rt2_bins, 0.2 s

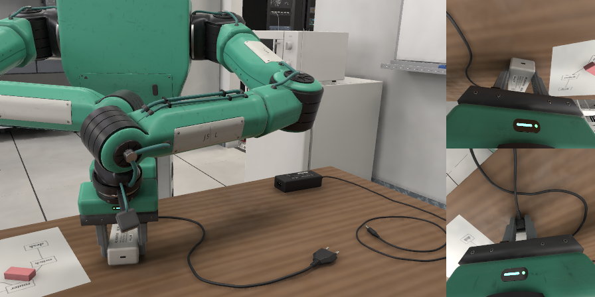R 516 63 16, -1 0 -100, -13 99 0, 19. L 612 76 22, -32 -5 -95, 14 -99 0, 47. Base. Camera 1220 212 360, -96 4 -27, 3 100 2

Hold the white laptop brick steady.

0 130 128 128 128 128 128 255 128 128 128 128 128 128 170 128 128 128
